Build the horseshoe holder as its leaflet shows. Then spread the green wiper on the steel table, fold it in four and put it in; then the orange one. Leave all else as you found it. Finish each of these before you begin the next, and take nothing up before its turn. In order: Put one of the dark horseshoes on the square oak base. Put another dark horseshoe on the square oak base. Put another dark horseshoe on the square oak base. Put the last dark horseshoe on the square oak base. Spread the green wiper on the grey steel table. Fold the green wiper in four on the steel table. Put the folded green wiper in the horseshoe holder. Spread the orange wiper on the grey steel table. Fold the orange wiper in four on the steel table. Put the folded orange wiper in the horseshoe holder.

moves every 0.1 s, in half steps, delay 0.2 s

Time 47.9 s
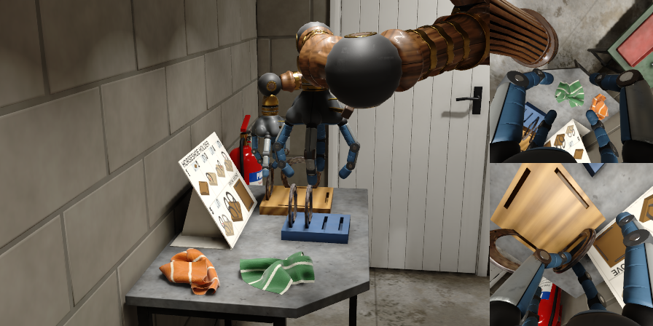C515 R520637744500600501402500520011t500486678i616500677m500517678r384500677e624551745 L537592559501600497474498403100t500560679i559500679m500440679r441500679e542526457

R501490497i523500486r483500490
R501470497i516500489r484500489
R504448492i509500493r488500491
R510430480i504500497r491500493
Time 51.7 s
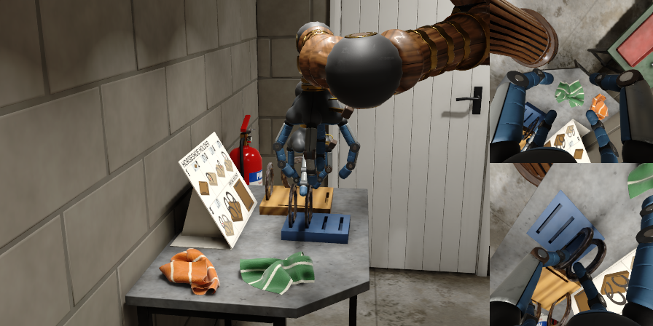C515 R546635674501600500403501523017t500482679i646500657m500518679r357500660e627564740 L537592559501600497474498403100t500560679i559500679m500440679r441500679e542526457

R502500499
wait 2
Rt500505500m500496500r497500498
hold
Rt500505500m500495500
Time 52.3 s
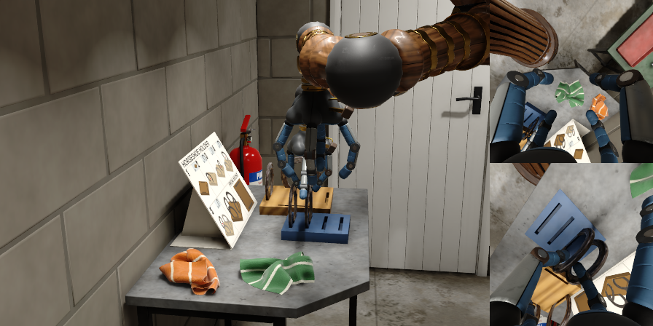C515 R546637675500600500403500523017t500482679i646500657m500518679r357500660e628565740 L537592559501600497474498403100t500560679i559500679m500440679r441500679e542526457

Rt500505500m500495500
Rt500505500m500495500
Rt500501499m500499499
Rt500510493i497500503m500485490r503500503
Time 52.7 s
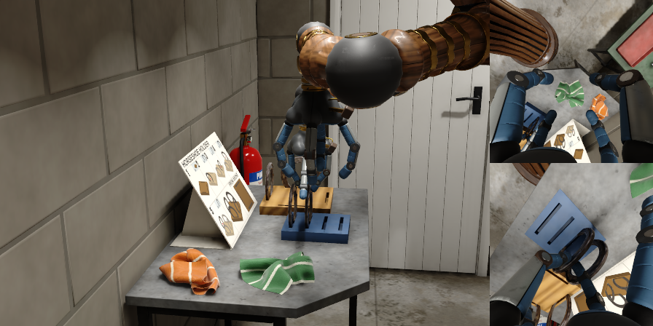C515 R546637675500600500403500523007t500487679i646500657m500514679r354500658e628565740 L537592559501600497474498403100t500560679i559500679m500440679r441500679e542526457

Rt500519486i493500506m500471479r507500506
Rt500526481i492500506m500464471r508500506
Rt500524482i492500506m500465472r508500506
Rt500524483i492500506m500465473r508500506
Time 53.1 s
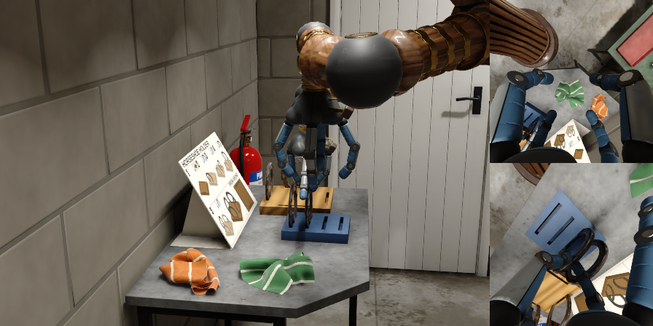C515 R546637675500600500403500523003t500489678i643500660m500512678r357500660e628565740 L537592559501600497474498403100t500560679i559500679m500440679r441500679e542526457

Ri492500505r508500505
R502494499i492500505r508500505
R502490499i492500505r508500505
R502486499i492500505r508500505
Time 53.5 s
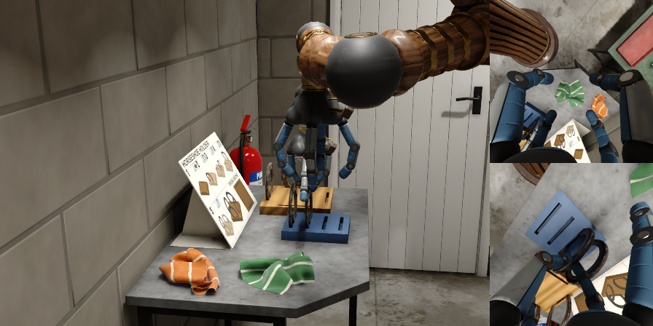C515 R546637675500600500403500523002t500490678i633500668m500512678r367500667e628565740 L537592559501600497474498403100t500560679i559500679m500440679r441500679e542526457

R502484499i491500505r508500505
R502480499i491500504r509500504e493488504
R502472499i493500503r507500503e491484505
R502466499e491486505
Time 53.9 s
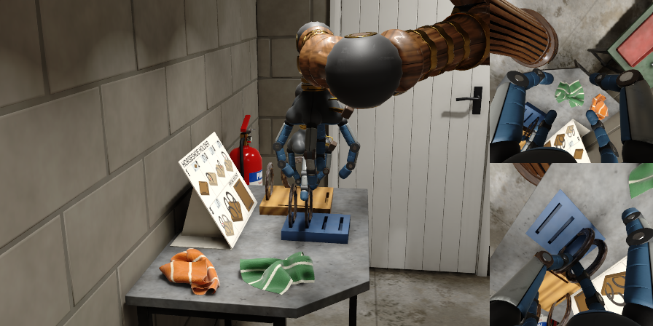C515 R546636675500600500403500523002t500490678i623500674m500512678r377500673e628564740 L537592559501600497474498403100t500560679i559500679m500440679r441500679e542526457

R503462497e491486505
R505454502e494482508
R508448516e503474514
R518458540500498500500e528474520
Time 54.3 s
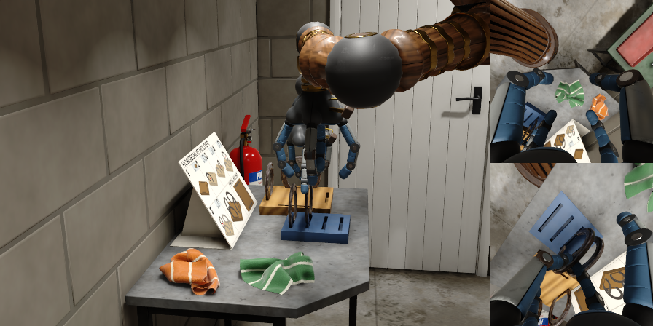C515 R546629675500600500403500523002t500490678i617500676m500512678r383500676e627561741 L537592559501600497474498403100t500560679i559500679m500440679r441500679e542526457

R530476568e560476526
R539490588e576478525
R540494594e579480522
R539496595e575478517
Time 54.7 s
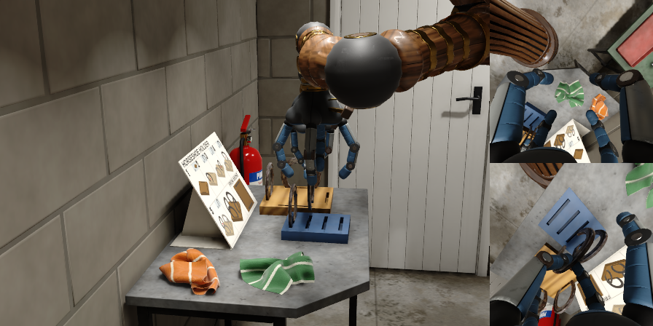C515 R550621683500600500402500522002t500490678i616500676m500512678r383500676e634556746 L537592559501600497474498403100t500560679i559500679m500440679r441500679e543526457

R538496593500498500500e572476513
R537494591e569476510
R537492591e563478506
R538492593502500499500e558478503
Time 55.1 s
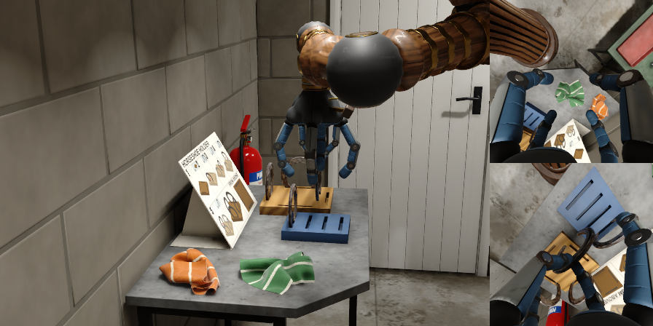C515 R558621705500600499402500521002t500490678i616500676m500512678r383500676e653551749 L537592559501600497474498403100t500560679i559500679m500440679r441500679e543526457

R539494590e556478502
R533504578502498499500e542486500
R524520551e527500497
R512530523e511510496
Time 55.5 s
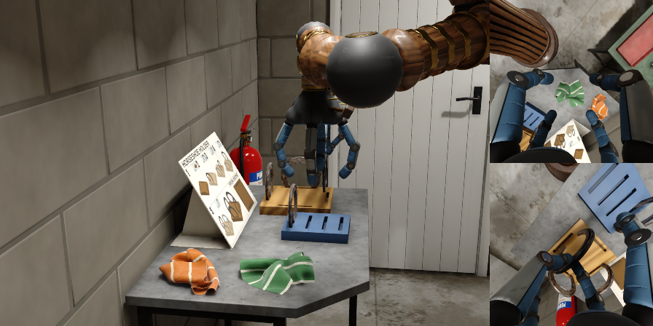C515 R566621726500600499402500520002t500490677i616500676m500512678r383500676e668546750 L537592559501600497474498403100t500560679i559500679m500440679r441500679e543526457

R504526505
R501516497
hold
hold
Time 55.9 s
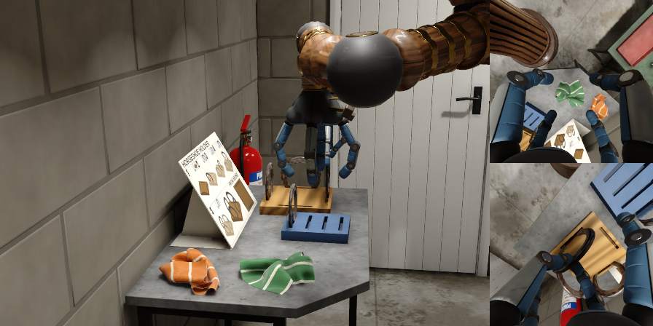C515 R569627733500600499402501519002t500490677i616500676m500512678r383500676e672548749 L537592559501600497474498403100t500560679i559500679m500440679r441500679e543526457

hold
hold
R501496497
R500500500
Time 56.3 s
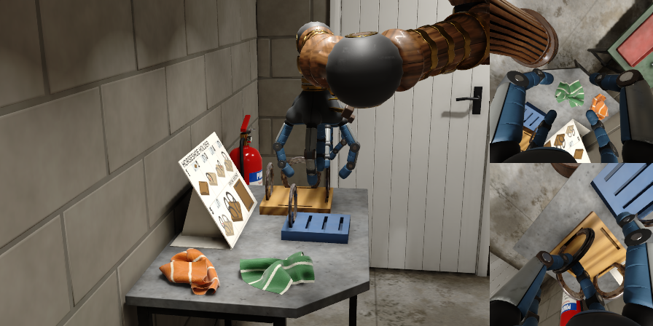C515 R569628733500600500402501520002t500490677i616500676m500512678r383500676e672548749 L537592559501600497474498403100t500560679i559500679m500440679r441500679e542526457

R499502503
R499504503t500523484i499500501m500464472r501500501
R499504498
R501504496
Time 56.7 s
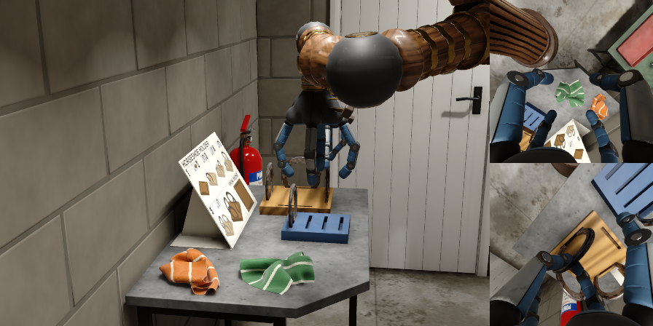C515 R569629734500600500402501520002t500490678i616500676m500512678r383500676e672549749 L537592559501600497474498403100t500560679i559500679m500440679r441500679e542526457

R503506497
R503506497
R501506497
R501504497
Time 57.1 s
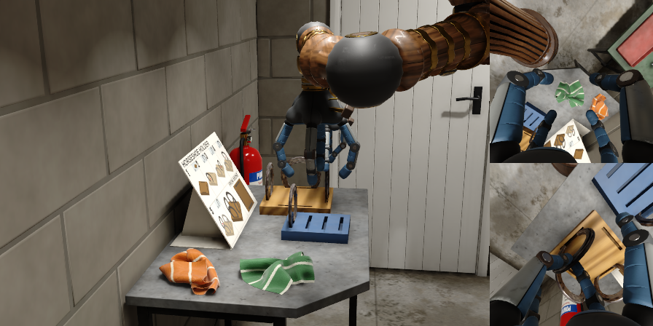C515 R569631734501600500402501520002t500490678i616500677m500512678r384500677e672550749 L537592559501600497474498403100t500560679i559500679m500440679r441500679e542526457

R501504497
R501504497
R501506497
R503506497
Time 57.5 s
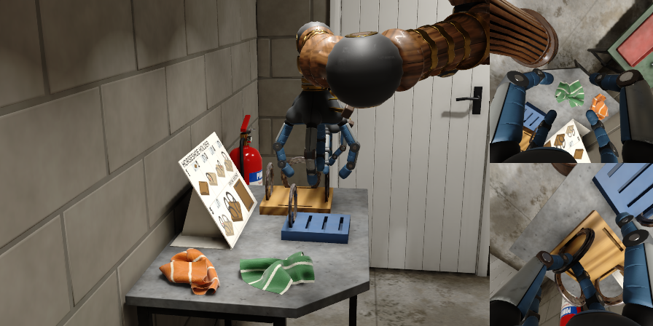C515 R569633734500600499402501519002t500490678i615500677m500512678r384500677e672551748 L537592559501600497474498403100t500560679i559500679m500440679r441500679e542526457

R503504497
R502504499
R501506497
R501506497
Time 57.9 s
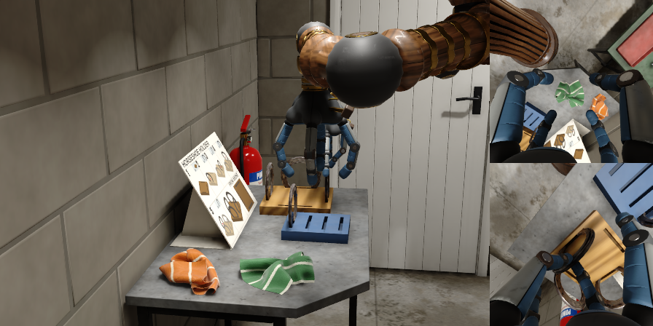C515 R569636734500600500402500520002t500490678i615500677m500512678r384500677e672552748 L537592559501600497474498403100t500560679i559500679m500440679r441500679e542526457

R501504497
R503504497
R501494497
R501494497
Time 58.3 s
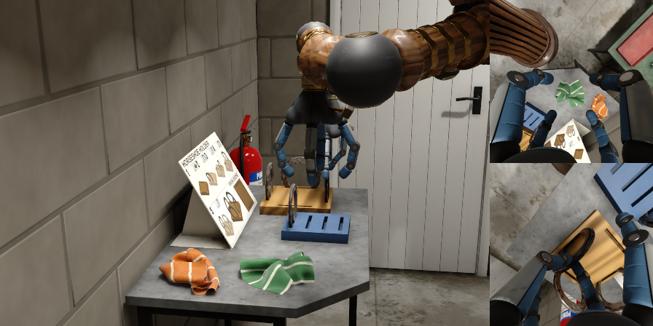C515 R569637734500600500402501520002t500490678i615500677m500512678r384500677e671553747 L537592559501600497474498403100t500560679i559500679m500440679r441500679e542526457

hold
hold
hold
hold
R501498497t500519488m500470479
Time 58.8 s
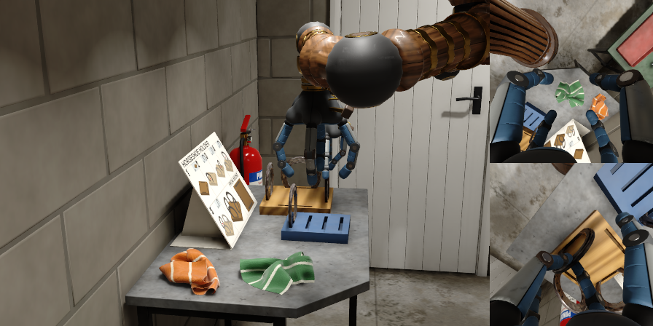C515 R569637734500600500402501520002t500490678i615500677m500512678r384500677e671553747 L537592559501600497474498403100t500560679i559500679m500440679r441500679e542526457

Rt500507496m500488493
Rt500499500m500501500
Rm500501500
Rt500499499m500502499
Rt500498499m500502499
R503498497t500496500m500503500
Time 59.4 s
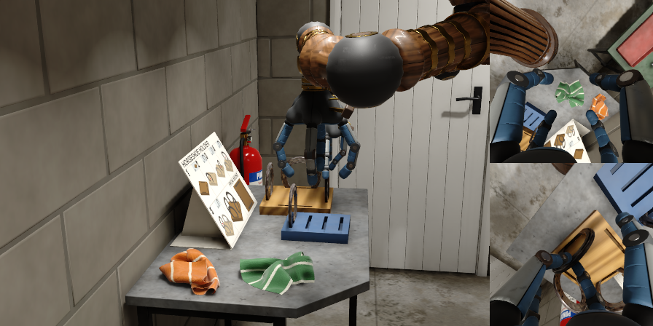C515 R569637734500600500402500520006t500488678i615500677m500514678r384500677e671553747 L537592559501600497474498403100t500560679i559500679m500440679r441500679e542526457

Rm500503500
R501494497t500497501i510500495r490500495
R502476499t500498501i517500491m500502501r483500491
R501452497t500498500i517500490r480500487
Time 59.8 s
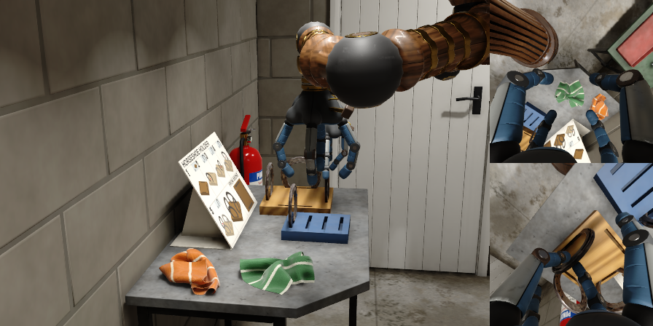C515 R569637734500600500402500520013t500484678i616500677m500517678r384500677e671554747 L537592559501600497474498403100t500560679i559500679m500440679r441500679e542526457

R494434483t500498500i516500489r484500489
R482426466i515500489r486500490
R468450443500502500500i511500491r491500493e451486510
R455484423i507500494r494500495e432504506
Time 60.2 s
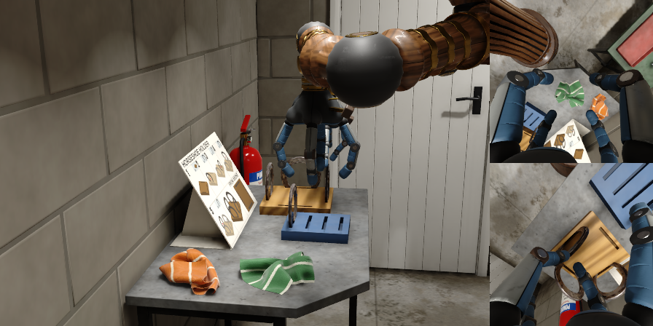C515 R568626732500600500402500520017t500482678i636500665m500519679r362500664e671550749 L537592559501600497474498403100t500560679i559500679m500440679r441500679e542526457

R449502412e420518500
R448504410i505500496e416522495
R449502412e415520491
R451502411501502502500i504500496e415520487
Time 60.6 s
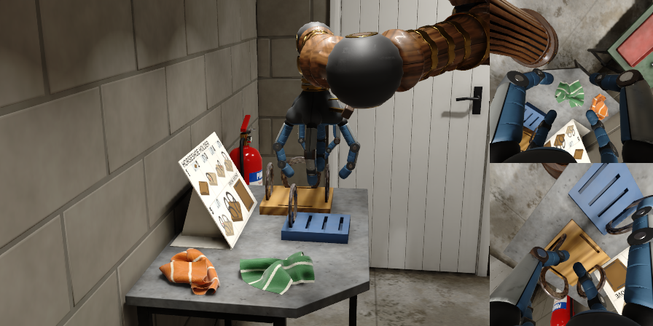C515 R557623715500600500402500521018t500481678i642500661m500519679r355500658e658550750 L537592559501600497474498403100t500560679i559500679m500440679r441500679e542526457

R450502409i501500499e411520482
R451502411e410518478
R449502414e409518474
R450502416e411518469
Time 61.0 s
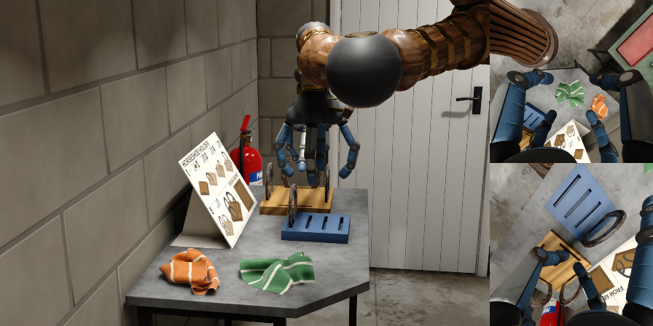C515 R546624696500600500402500522018t500481678i646500657m500519679r354500658e639554747 L537592559501600497474498403100t500560679i559500679m500440679r441500679e542526457

R459502429498502501500e427514472
R472500448e448508478
R488500472501500502500
R499498492
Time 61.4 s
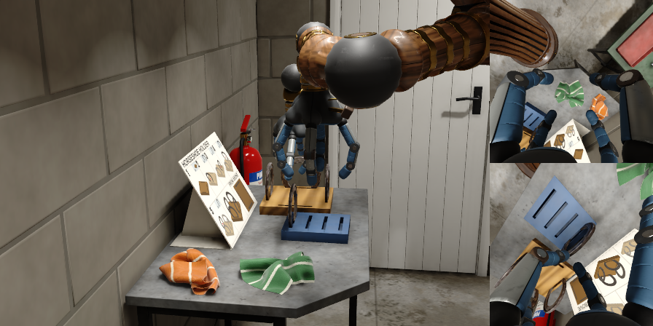C515 R535625679500600500403500523018t500481678i646500657m500519679r354500658e621557741 L537592559501600497474498403100t500560679i559500679m500440679r441500679e542526457

hold
hold
hold
hold
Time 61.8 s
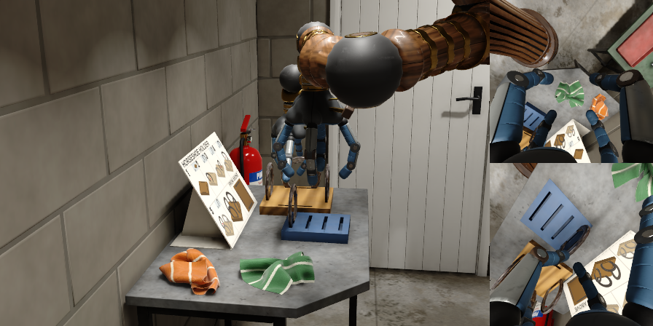C515 R534624677500600501403500522018t500481678i646500657m500519679r354500658e618558740 L537592559501600497474498403100t500560679i559500679m500440679r441500679e543526457

R502510499
R502522499
R504534499
R504538499
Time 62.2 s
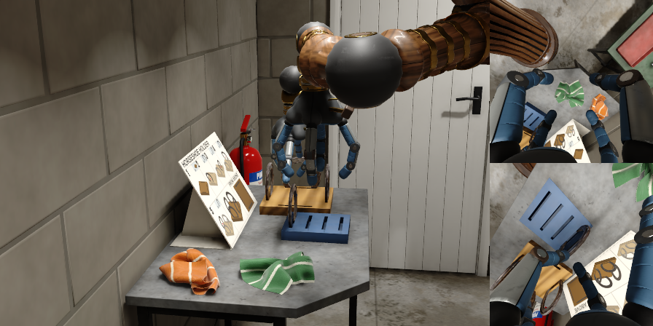C515 R534626677500600500403500522018t500481678i646500657m500519679r354500658e618558740 L537592559501600497474498403100t500560679i559500679m500440679r441500679e543526457

R502534499
R502526499
R502518499
R502512499
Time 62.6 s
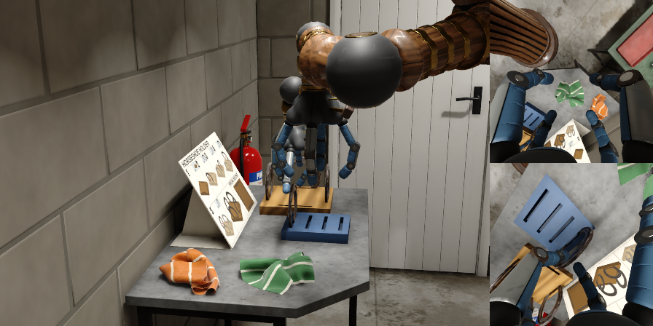C515 R534634677500600500403500522018t500481678i646500657m500519679r354500658e619562738 L537592559501600497474498403100t500560679i559500679m500440679r441500679e543526457

hold
hold
hold
Rt500504500m500495500
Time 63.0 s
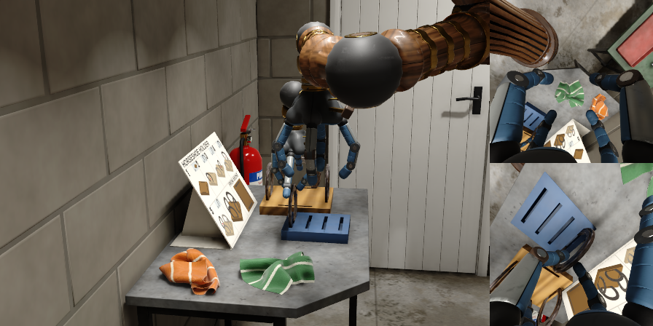C515 R534637677500600500403500522018t500481678i646500657m500519679r354500658e620564737 L537592559501600497474498403100t500560679i559500679m500440679r441500679e543526457

hold
Rt500504500m500495500
Rt500504500m500494499
Rt500504501m500494500
Rt500505500m500497500
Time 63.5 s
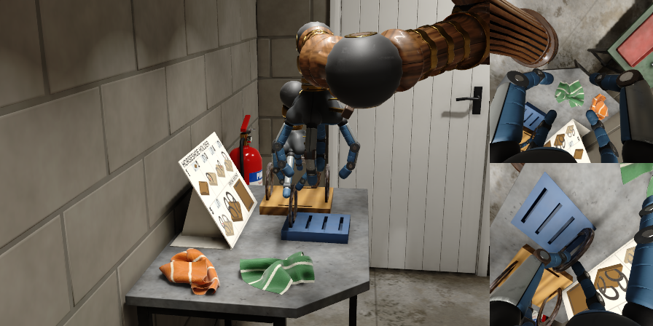C515 R534637677500600500403500522009t500486679i646500657m500514679r354500658e620564737 L537592559501600497474498403100t500560679i559500679m500440679r441500679e543526457

Rt500509494i497500503m500486491r502500502
Rt500518487i493500506m500472480r508500506
Rt500525481i493500506m500462469
Rt500524482i492500506m500464471r508500506
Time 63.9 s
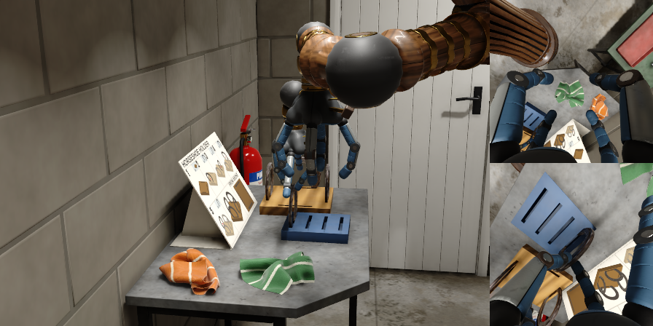C515 R534637677500600500403500522004t500488679i645500658m500511679r355500659e620564737 L537592559501600497474498403100t500560679i559500679m500440679r441500679e543526457

Rt500525482i492500506m500464471r508500506
Ri492500506r508500505
R502494499t500524483i492500505r508500505
R502492499i492500505r508500505
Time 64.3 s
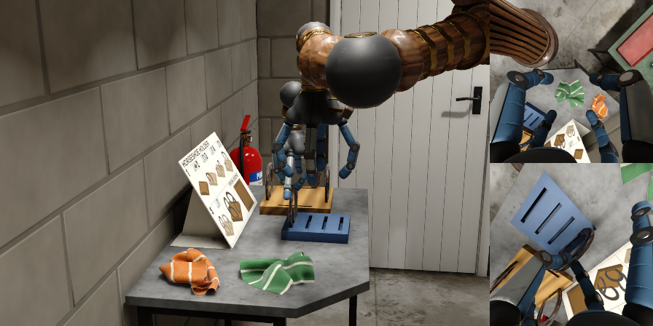C515 R534637677500600500403500522002t500489678i635500666m500510678r366500667e620564737 L537592559501600497474498403100t500560679i559500679m500440679r441500679e543526457

R502486499i492500505r508500505e492490503
R502482499i492500505r509500505e491488505
R502478499i493500504r509500504e492490503
R501472497e492490503
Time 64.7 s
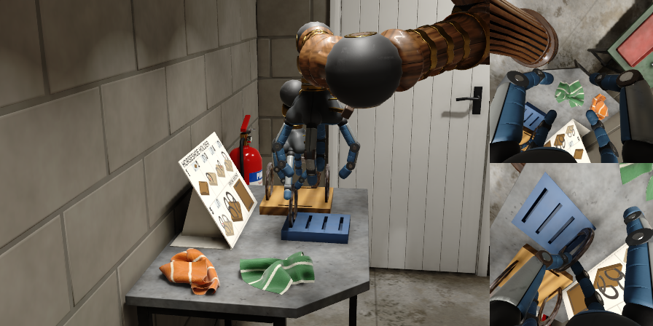C515 R534635677500600500403499522002t500489678i626500673m500510678r376500673e620563738 L537592559501600497474498403100t500560679i559500679m500440679r441500679e543526457

R501464497e491486503
R504458499i498500500r502500501e491484505
R503454503500498500500e492480507
R503454508500492500500i498500501e492476509
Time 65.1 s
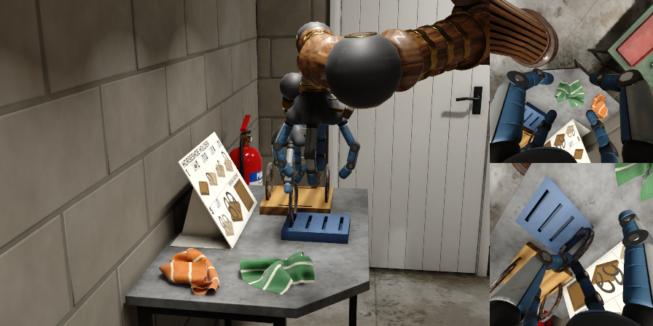C515 R534629677499600500403499522002t500489678i620500676m500510678r383500676e619561739 L537592559501600497474498403100t500560679i559500679m500440679r441500679e543526457

R505462513500484500500i497500501e498474511
R505476520500474500500e502474512
R506490523500466500500e506478511
R507496525500464500500e508478512
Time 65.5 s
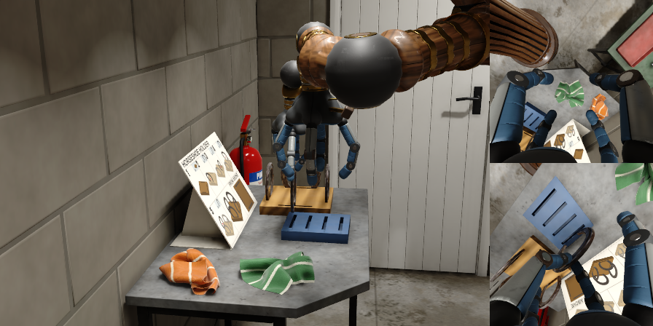C515 R535621679499600500401499513002t500489678i617500677m500510678r384500677e619556741 L537592559501600497474498403100t500560679i559500679m500440679r441500679e542526457

R505494528500466500500e508478512
R505494528500466500500e508478510
R507496525500466500500e508478510
R507496527502466499500
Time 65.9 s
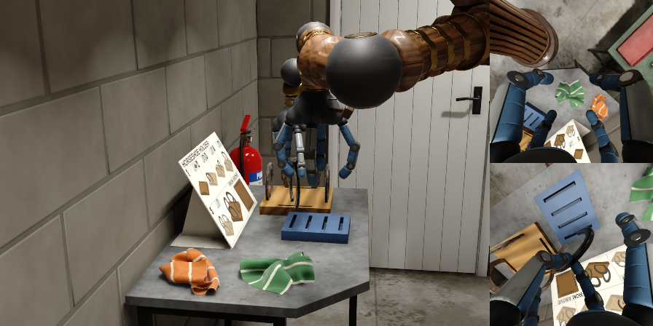C515 R535621685499600500401499486002t500489678i615500677m500510678r384500677e622551744 L537592559501600497474498403100t500560679i559500679m500440679r441500679e543526457

R507494527502464499500
R505492526500464500500
R505494526500466500500
R505496528500466500500
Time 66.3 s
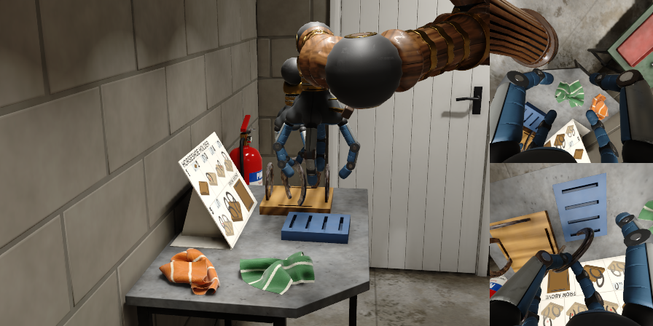C515 R536620692500600500409500459002t500489678i615500677m500510678r384500677e625546747 L537592559501600497474498403100t500560679i559500679m500440679r441500679e543526457

R505494528500466500500
R507494525500466500500e507478508
R507494525501466502500e509478508
R507494525503466501500e506480506
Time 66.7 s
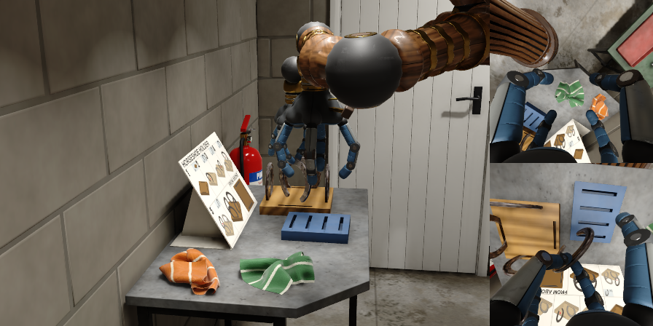C515 R537620698500600500423500437002t500489678i615500677m500510678r384500677e628543749 L537592559501600497474498403100t500560679i559500679m500440679r441500679e542526457

R505494528502464499500e504482505
R505494526500464500500e504482505
R507494525500466500500
R507494525500466500500
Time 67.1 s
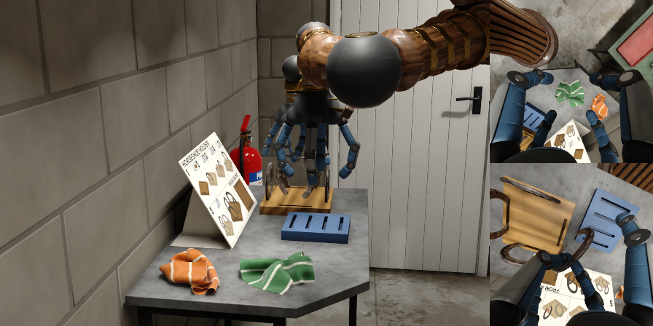C515 R538620704500600500443500418002t500489678i615500677m500510678r384500677e631538751 L537592559501600497474498403100t500560679i559500679m500440679r441500679e543526457

R507496525500466500500
R506498523500466500500
R505506520501470502500
R503520514503480501500
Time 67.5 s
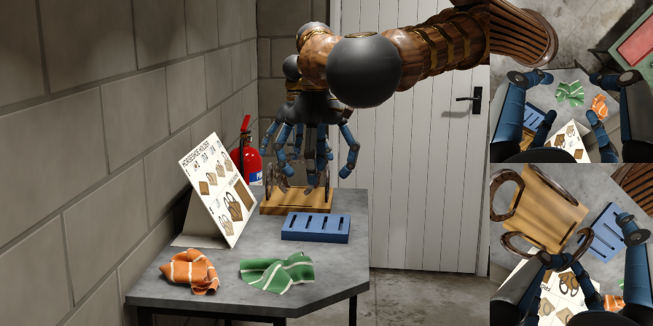C515 R539620710500600500467500406002t500489678i615500677m500511678r384500677e634535752 L537592559501600497474498403100t500560679i559500679m500440679r441500679e543526457

R503526508502490499500
R503524501
R502516499e495508498
R501504497e491498499
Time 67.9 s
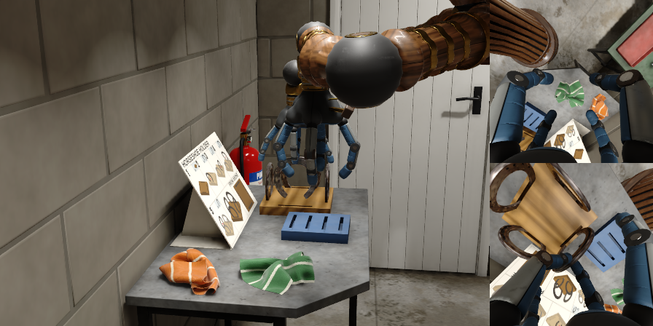C515 R539625714500600500480500402002t500489678i615500677m500510678r384500677e635536752 L537592559501600497474498403100t500560679i559500679m500440679r441500679e543526457

hold
hold
hold
hold
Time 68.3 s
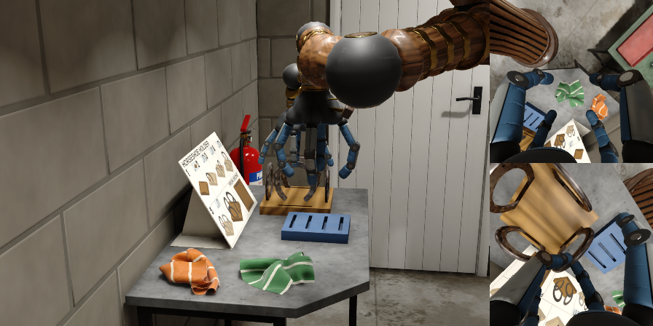C515 R539627714500600500480500402002t500489678i615500677m500511678r384500677e635536752 L537592559501600497474498403100t500560679i559500679m500440679r441500679e542526457

hold
R500500500
R500504500
R500506500
R501506497
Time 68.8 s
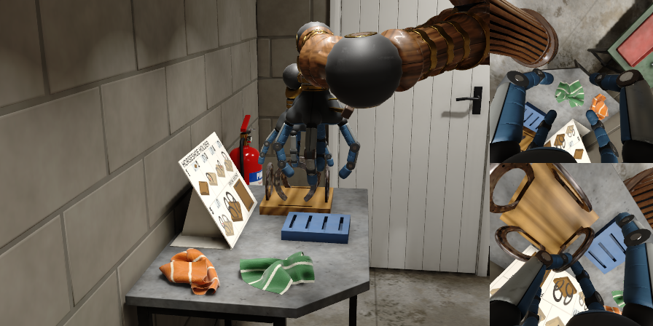C515 R539628714500600500480500402002t500489678i615500677m500510678r384500677e635537752 L537592559501600497474498403100t500560679i559500679m500440679r441500679e542526457

R501506497
R501506497
R502506499
R501506497
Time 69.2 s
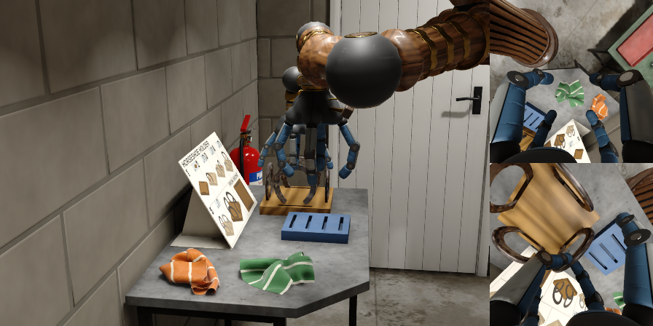C515 R539630714500600500480500402002t500489678i615500677m500510678r384500677e634538751 L537592559501600497474498403100t500560679i559500679m500440679r441500679e542526457

R501506497
R501506497
R501506497
R501506497
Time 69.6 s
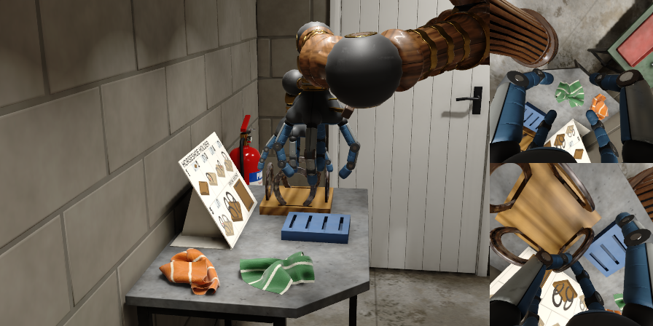C515 R539632714500600500480500402002t500489678i615500677m500510678r384500677e634540751 L537592559501600497474498403100t500560679i559500679m500440679r441500679e542526457

R503506497
R504506499
R502506499
R502506499
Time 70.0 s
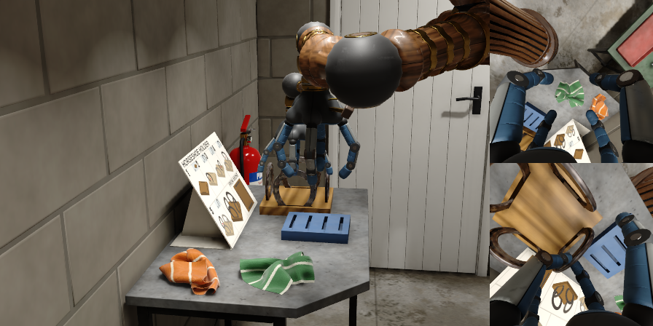C515 R539635714500600500480500402002t500489678i615500677m500510678r384500677e634541751 L537592559501600497474498403100t500560679i559500679m500440679r441500679e542526457

R501506497
R501506497
R502496499
hold
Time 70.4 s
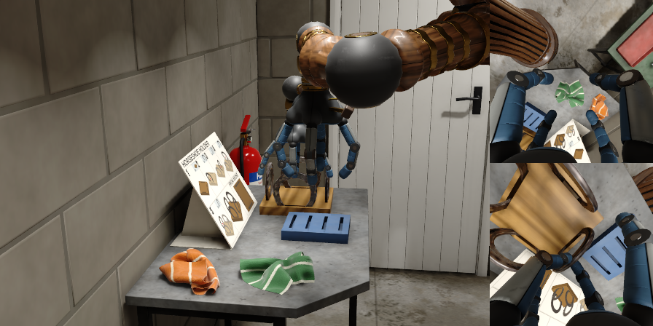C515 R539637714500600500480500402002t500489678i615500677m500510678r384500677e634542750 L537592559501600497474498403100t500560679i559500679m500440679r441500679e542526457

hold
hold
hold
hold
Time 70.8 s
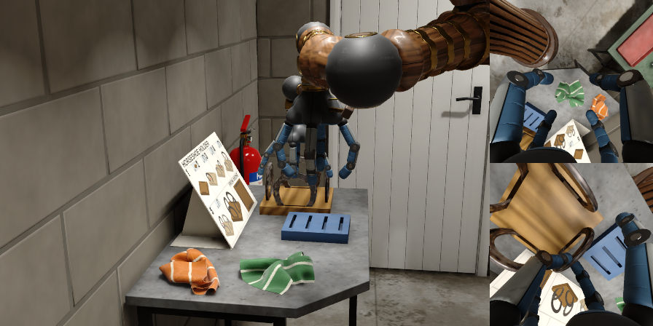C515 R539637714500600500480500402002t500489678i615500677m500510678r384500677e634542750 L537592559501600497474498403100t500560679i559500679m500440679r441500679e542526457

R501498497t500518488m500471479 L496518506500494500500t500497500i497500500m500503500r503500500
R501494497t500506496m500490494 L486540515500488500500t500492500i491500500m500509500r509500500
R501474497t500499500m500501500 L476560523501484502500t500488500i488500500m500513500r512500500
R502448495t500499500 L474572528503480501500t500488500i488500500m500513500r512500500
R504424486t500499499m500501499 L472578531503478501500t500488500i488500500m500513500r512500500
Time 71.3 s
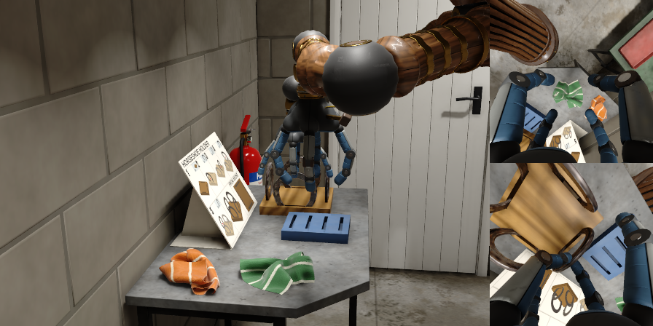C515 R539636714500600500480500402004t500488678i615500677m500511679r384500677e634542750 L535598561502600497480498402090t500555679i554500679m500445679r446500679e541529459

R505416466500498500500t500495500i509500496m500506500r491500496e487460506 L470580529501478504500t500488500i487500500m500513500r513500500e490548533
R509430440t500489501i519500490m500512501r484500491e475468502 L470582531501478504500t500488500i487500500m500512500r513500500e491548535
R511452416499498498500t500490501i520500488m500512501r483500490e463482496 L469582532503476503500t500494498i490500497m500511497r510500497e495552535
R510462406i518500488r484500489 L469582532503476503500t500499500i498500500m500503500r502500500
